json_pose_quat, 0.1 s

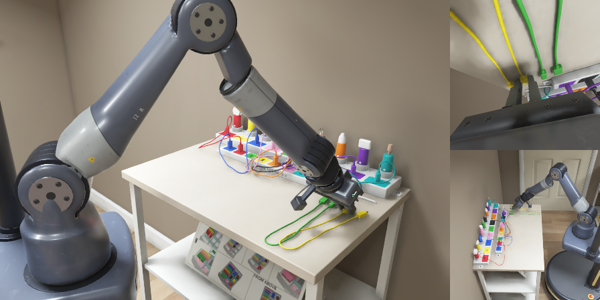R 672 10 16, 61 22 -76, -35 94 -1, 15. Base. Camera 151 -653 481, 29 88 -37, 95 -31 0
{"arm": {"position": [0.672, 0.010, 0.016], "rotation": [0.338, -0.167, 0.924, 0.058], "gripper": 0.015}, "base": [0.000, 0.000, 0.000]}

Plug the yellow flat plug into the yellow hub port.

{"arm": {"position": [0.672, 0.010, 0.019], "rotation": [0.339, -0.167, 0.924, 0.058], "gripper": 0.000}}
